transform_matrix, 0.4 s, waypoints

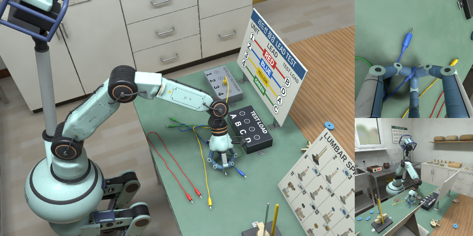R 514 -301 10, -11 -51 -85, -94 -23 26, 9, tips 0 -15 132, 9 5 131, -10 7 133. Base. Camera 178 -1123 1322, 15 65 -74, 94 -32 -10
matrix: 0.333 -0.937 -0.109 0.514 -0.828 -0.235 -0.509 -0.301 0.452 0.260 -0.854 0.010; gripper: 0.009; thumb: 0.000 -0.015 0.132; index: 0.009 0.005 0.131; middle: -0.010 0.007 0.133
base: 0.000 0.000 0.000

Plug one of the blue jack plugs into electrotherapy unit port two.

matrix: 0.335 -0.936 -0.112 0.514 -0.827 -0.235 -0.511 -0.301 0.452 0.264 -0.852 0.031; gripper: 0.000; thumb: 0.000 -0.009 0.129; index: 0.004 0.003 0.127; middle: -0.002 0.001 0.126
